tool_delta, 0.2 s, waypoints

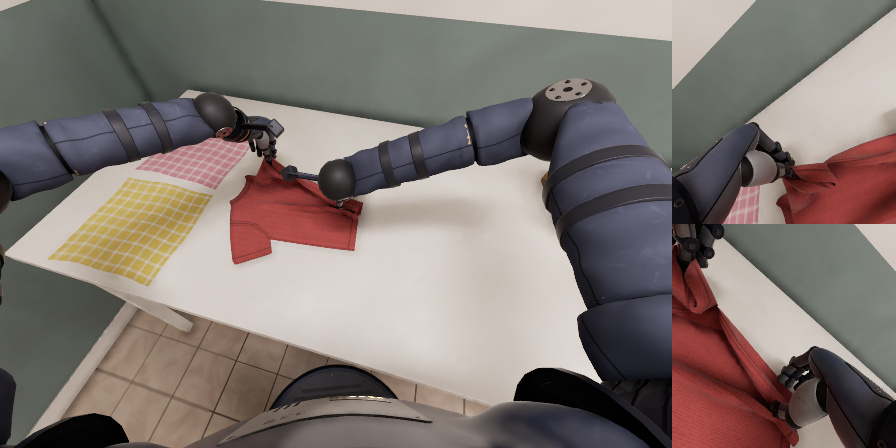R 17 526 448, 2 100 7, 22 -7 97, 26, tips 15 26 125, 21 67 126, 4 67 125, -13 68 121, -27 70 109. L -168 457 533, 2 100 8, -22 9 -97, 0, tips 14 -42 126, 22 -53 126, 4 -51 125, -13 -47 121, -27 -49 109. Base. Head -5 55. Camera 558, 0 82 57, 100 0 0

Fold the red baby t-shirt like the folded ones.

R500499501500500500489t500506500i500494500m500496500r500495500l500495500 L500500500t506460480i497523490m501510494r500500500l500500500 B500500500 E500500
